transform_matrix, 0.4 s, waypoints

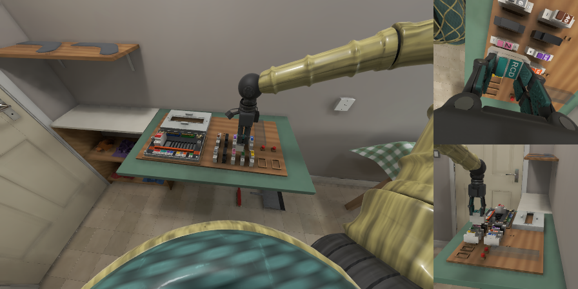R 581 -236 177, -1 -1 -100, 94 -35 0, 44. Base. Head -12 46. Camera 129 -18 628, 68 -14 -72, -21 -98 0
matrix: 0.348 0.937 -0.006 0.581 0.937 -0.348 -0.012 -0.236 -0.013 -0.002 -1.000 0.177; gripper: 0.044
base: 0.000 0.000 0.000
head: -0.209 0.802

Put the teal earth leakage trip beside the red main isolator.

matrix: 0.349 0.937 -0.001 0.649 0.937 -0.349 -0.003 -0.101 -0.003 0.001 -1.000 0.172; gripper: 0.035
